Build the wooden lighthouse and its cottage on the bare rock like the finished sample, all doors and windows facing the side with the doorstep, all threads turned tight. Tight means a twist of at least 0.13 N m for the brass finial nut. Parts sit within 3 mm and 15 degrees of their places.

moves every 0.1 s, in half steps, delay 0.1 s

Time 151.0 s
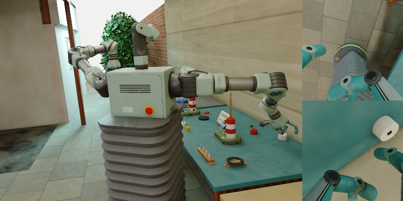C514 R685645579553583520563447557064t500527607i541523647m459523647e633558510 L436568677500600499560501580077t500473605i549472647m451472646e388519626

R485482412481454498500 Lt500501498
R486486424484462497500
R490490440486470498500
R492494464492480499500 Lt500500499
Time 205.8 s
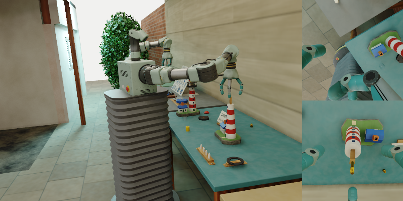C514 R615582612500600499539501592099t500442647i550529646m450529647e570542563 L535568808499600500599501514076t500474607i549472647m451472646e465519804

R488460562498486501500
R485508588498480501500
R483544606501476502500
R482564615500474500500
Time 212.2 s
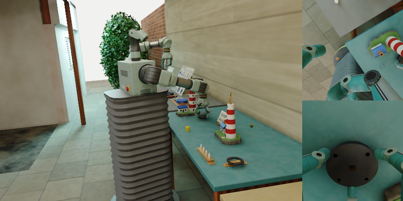C514 R598651729500600500452500588078t500453646i540523646m458523646e580581661 L535568808499600500599501514076t500474604i549472647m451472646e465519804

R506358447500492500500 Lt500499501
R509360426500488500500
R512368410500484500500 Lt500499501
R514374403501482502500 Lt500500502
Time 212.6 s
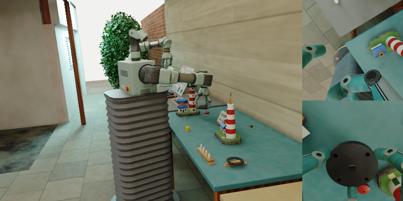C514 R599630720501600500448500585078t500453646i540523646m459523646e588566648 L535568808499600500599501514077t500473605i549472647m451472646e465519804

R514380397501482502500 Lt500500501
R512384393499482503500 Lt500501498
R515388388498482501500m516493498
R516392386498482501500
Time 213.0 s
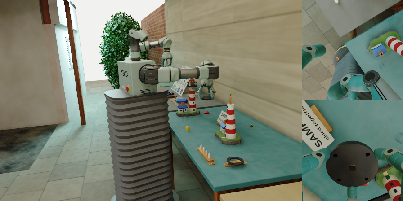C514 R602607700500600500438500578078t500453646i540523646m459523646e592552630 L535568808499600500599501514076t500474604i549472647m451472646e465519804

R516398381500482500500 Lt500500499
R517402377500482500500
R517408372498482501500
R518414368498482501500 Lt500500501
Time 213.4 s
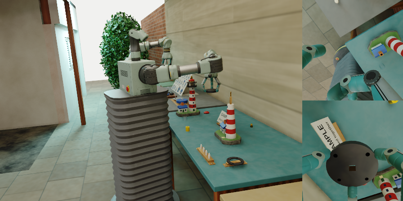C514 R606590680501600501429500571078t500453646i540523646m459523647e591540610 L535568808499600500599501514076t500474603i549472647m451472646e465519805

R518422363498482501500
R519430359500482500500
R520440356500482500500 Lt500500502
R519450355498482501500i484493497m516493497
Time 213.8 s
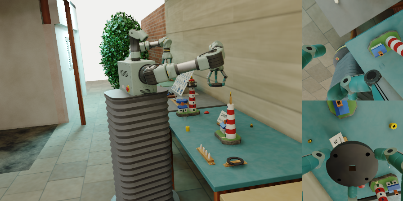C514 R609578656501600501422500563078t500453646i540523646m459523647e584532590 L535568808500600500599501514076t500474605i549472647m451472646e465519805

R520460352498482501500 Lt500499502
R520470352498482501500
R519482355500482500500 Lt500500498
R516496364500484500500 Lt500501497
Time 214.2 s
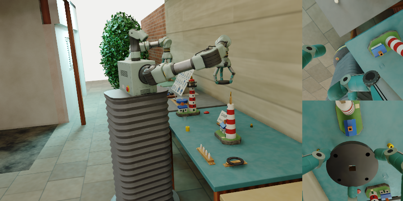C514 R613572630500600500416500554077t500453646i540523646m459524647e575530573 L535568808499600500599501514077t500473606i549472647m451472646e465519805

R513520395500488500500
R507540431498492501500
R503536467
R500520489497498499500
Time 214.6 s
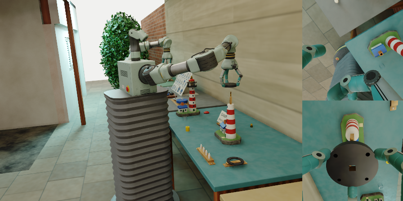C514 R615577615499600500413499549077t500453646i540523646m459524647e569535564 L535568807499600500599501514076t500474603i549472647m451472646e465519804

Lt500500501
hold
Lt500499501
Lt500499502
